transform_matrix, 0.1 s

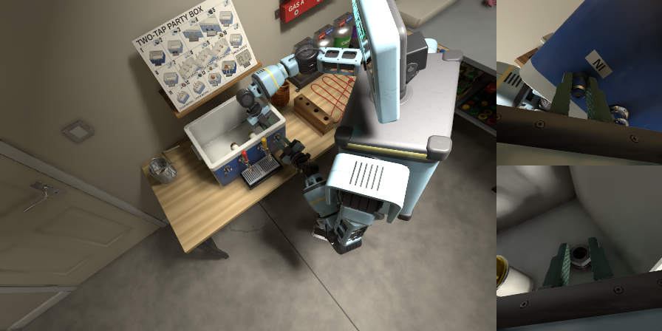R 443 -48 160, -53 3 -84, -51 -81 29, 26. L 384 -16 155, 84 -54 -3, 43 70 -57, 20. Base. Camera 122 549 1079, 33 -36 -87, -89 -42 -16
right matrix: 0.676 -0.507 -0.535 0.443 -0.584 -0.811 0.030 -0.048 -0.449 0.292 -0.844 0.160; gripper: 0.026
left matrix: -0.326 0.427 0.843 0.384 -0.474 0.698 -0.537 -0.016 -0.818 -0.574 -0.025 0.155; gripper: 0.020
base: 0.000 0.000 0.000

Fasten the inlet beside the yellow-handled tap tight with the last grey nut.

right matrix: 0.677 -0.510 -0.530 0.443 -0.588 -0.809 0.027 -0.047 -0.443 0.293 -0.847 0.160; gripper: 0.000
left matrix: -0.118 0.523 0.844 0.385 -0.141 0.833 -0.535 -0.015 -0.983 -0.182 -0.024 0.156; gripper: 0.000
